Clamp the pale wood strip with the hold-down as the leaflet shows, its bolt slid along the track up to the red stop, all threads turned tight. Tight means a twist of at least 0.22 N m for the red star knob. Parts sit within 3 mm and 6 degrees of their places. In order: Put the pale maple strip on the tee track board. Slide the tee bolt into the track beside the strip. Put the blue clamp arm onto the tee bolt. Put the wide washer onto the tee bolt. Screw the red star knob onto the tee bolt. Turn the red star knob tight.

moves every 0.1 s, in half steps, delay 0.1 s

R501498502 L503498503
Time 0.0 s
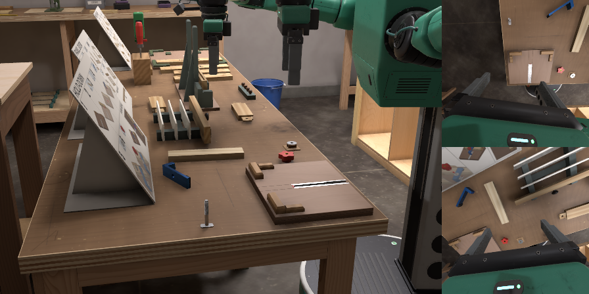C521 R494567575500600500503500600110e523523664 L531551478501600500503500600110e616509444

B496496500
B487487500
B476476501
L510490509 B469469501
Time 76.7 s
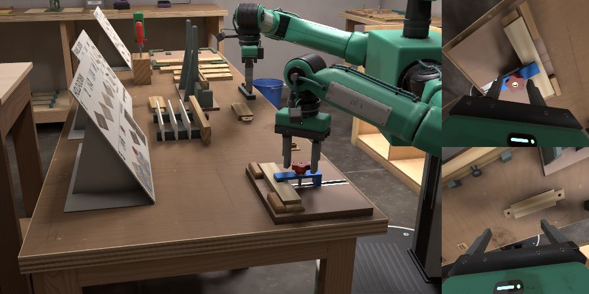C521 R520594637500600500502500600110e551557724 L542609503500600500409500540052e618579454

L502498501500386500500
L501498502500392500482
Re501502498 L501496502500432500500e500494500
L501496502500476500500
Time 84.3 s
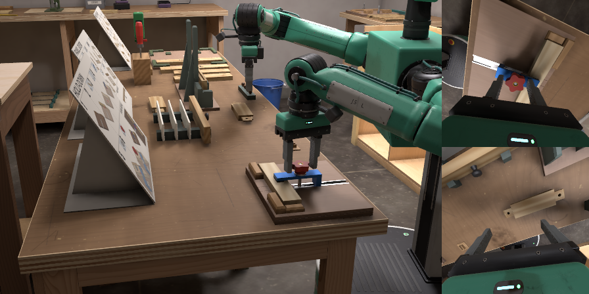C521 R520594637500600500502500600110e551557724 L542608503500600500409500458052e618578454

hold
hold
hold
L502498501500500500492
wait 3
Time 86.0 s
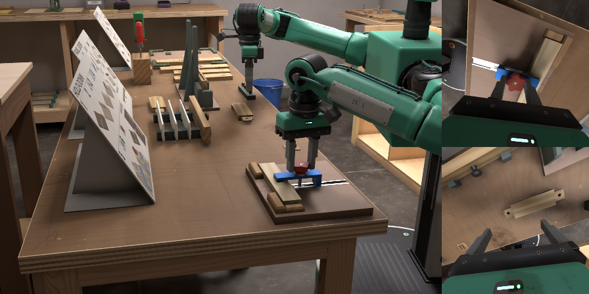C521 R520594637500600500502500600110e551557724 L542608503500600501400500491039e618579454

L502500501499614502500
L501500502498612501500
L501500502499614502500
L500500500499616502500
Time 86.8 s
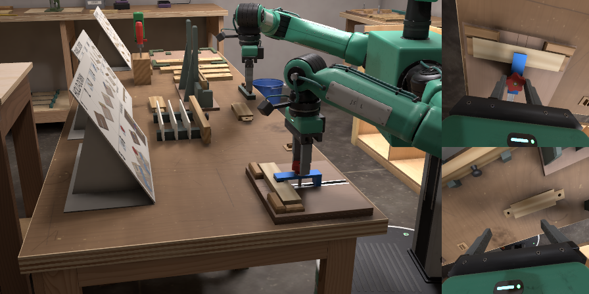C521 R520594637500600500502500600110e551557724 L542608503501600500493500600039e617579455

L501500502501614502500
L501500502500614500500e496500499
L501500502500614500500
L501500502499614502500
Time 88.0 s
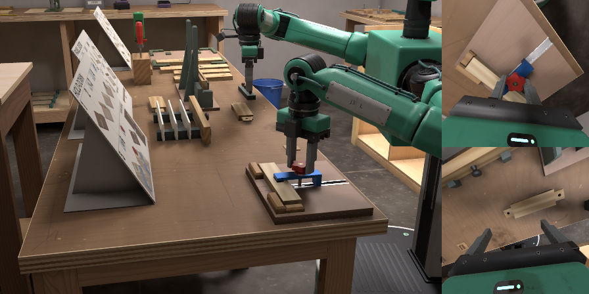C521 R520594637500600500502500600110e551557724 L542609503501600499561499421039e617579455

L501500502501568502500
L503498503501526502500
L503498503
hold
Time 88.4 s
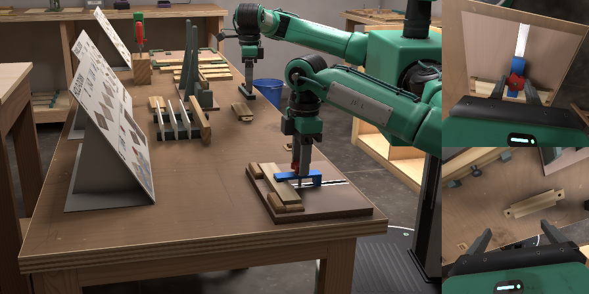C521 R520594637500600500502500600110e551557724 L542609503499600500516500401040e618579454

L504498501500504500516
hold
L501498502
L501498502500500500500
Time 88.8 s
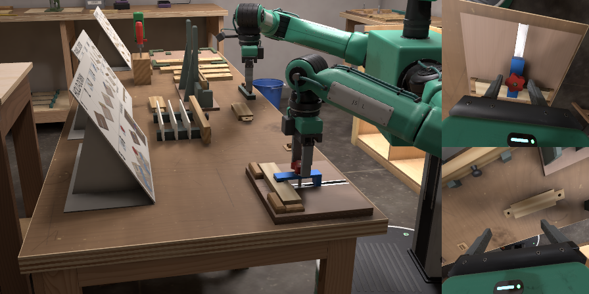C521 R520594637500600500502500600110e551557724 L542609503499600500515500401056e618579454

L501496502
L502482501500498500500
L502462501500496500500
L501436502
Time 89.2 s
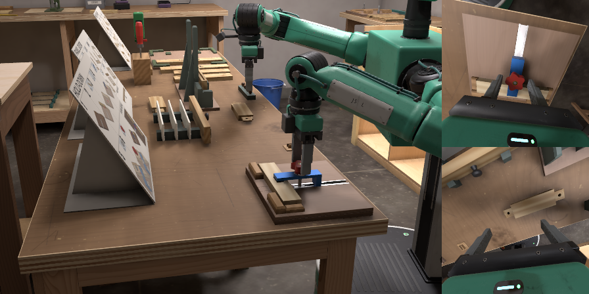C521 R520594637500600500502500600110e551557724 L542606503500600500516500401056e618579455

L501418502
Re499502498 L501426502e472480505
Re499500498 L501448502e489466503
L501456502500500500500e497464503
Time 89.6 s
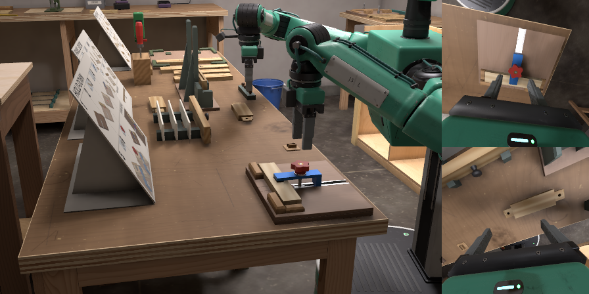C521 R520594637500600500502500600110e551557724 L542592503500600500516500401056e612578456

L501460502e497466503
L501462502e497466503
L501468502e499472502
L501476502502500501500e499480502
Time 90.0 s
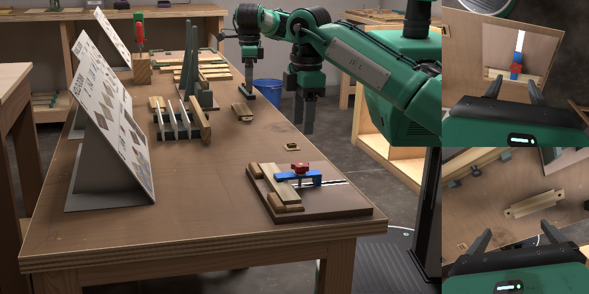C521 R520594637500600500502500600110e551557724 L542582503500600500517500401056e612569456

Le499488502
hold
hold
hold
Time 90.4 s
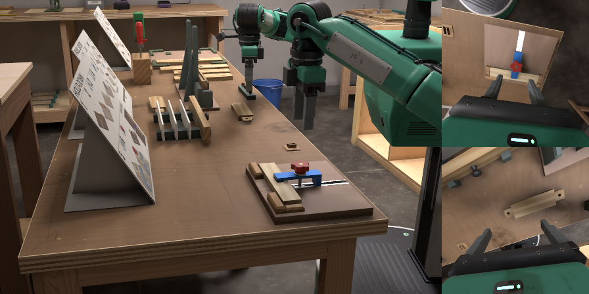C521 R520594637500600500502500600110e551557724 L542581503500600500517500401056e612567456

hold
hold
hold
hold
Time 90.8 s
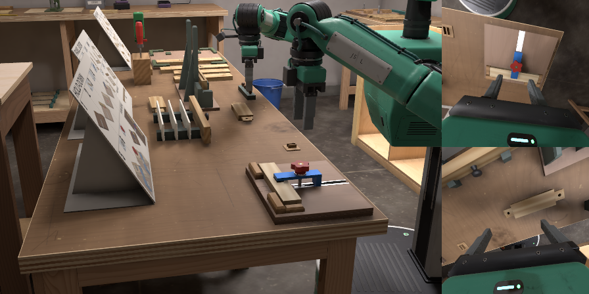C521 R520594637500600500502500600110e551557724 L542581503500600500517500401056e612567456

hold
hold
hold
hold
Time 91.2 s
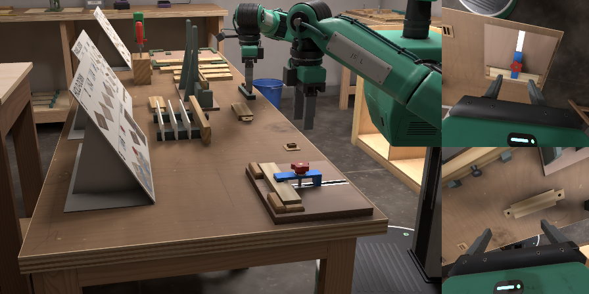C521 R520594637500600500502500600110e551557724 L542581503500600500517500401056e612567456

done
